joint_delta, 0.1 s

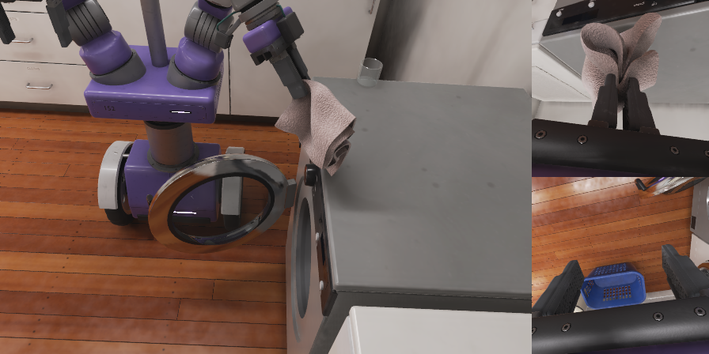R joints -31 16 -2 78 -17 95 28, 402 -88 1039, 0 0 -100, 0 100 0, 94. L joints -11 11 -13 85 -54 69 72, 491 396 1020, 29 54 -79, -88 47 0, 13. Torso joints 21. Camera 1048 329 1383, -68 2 -73, -2 100 5

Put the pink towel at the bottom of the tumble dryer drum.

L498499498504493495516494
